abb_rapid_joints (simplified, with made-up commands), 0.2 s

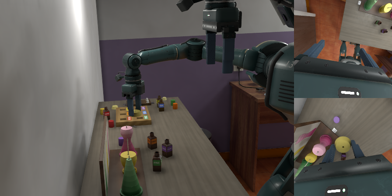R joints 102 40 -106 67 102 -86 -124, 573 -308 159, -1 1 -100, -53 -85 0, 50. L joints 144 42 -108 91 -51 109 -131, 394 222 435, 0 0 -100, 0 -100 0, 110. Torso joints 367. Base. Camera 612 898 554, -7 -96 -27, -100 9 -4
T_ROB_R: MoveAbsJ [101.7,40.3,-106.5,66.5,102.2,-85.9,-123.6], v10, fine, tool0;
T_ROB_R: g_MoveTo 49.6;
T_ROB_L: MoveAbsJ [143.7,42.1,-108.2,90.6,-50.5,108.8,-131.2], v10, fine, tool0;
T_ROB_L: g_MoveTo 110.0;
Set_torso [366.7];
Set_base [0.0,0.0,0.0];

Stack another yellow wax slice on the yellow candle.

T_ROB_R: MoveAbsJ [102.1,33.9,-106.9,65.5,103.8,-85.4,-116.4], v300, fine, tool0;
T_ROB_R: g_MoveTo 48.7;
T_ROB_L: MoveAbsJ [143.8,42.1,-108.2,90.6,-50.5,108.9,-131.2], v10, fine, tool0;
Set_base [-0.1,-0.1,0.0];
